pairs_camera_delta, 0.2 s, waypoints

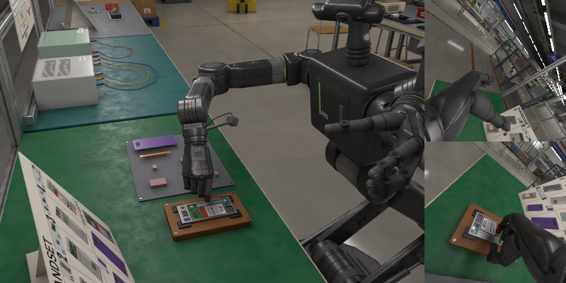R -17 141 1040, 3 88 48, 12 47 -87, 14, tips 17 27 106, 18 67 106, 6 44 73, -10 40 65, -21 39 59. L 200 13 565, -96 25 -14, -26 -56 79, 96, tips 15 12 123, 21 -106 124, 4 -106 125, -13 -107 122, -28 -104 102. Base. Camera 665, 0 -88 -48

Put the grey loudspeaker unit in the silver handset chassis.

R: position x=-1 y=-8 z=+16 rotation rx=-0.1 ry=+9.2 rz=+5.2 grip=+2 thumb thumb_x=+1 thumb_y=-2 thumb_z=+0 index index_x=-1 index_y=+0 index_z=+2 middle middle_x=+0 middle_y=+0 middle_z=+1 ring ring_x=+0 ring_y=+0 ring_z=+2 little little_x=+0 little_y=+0 little_z=+1 | L: position x=+0 y=+0 z=+0 | base forward=+0 left=+0 turn_left=+0.0
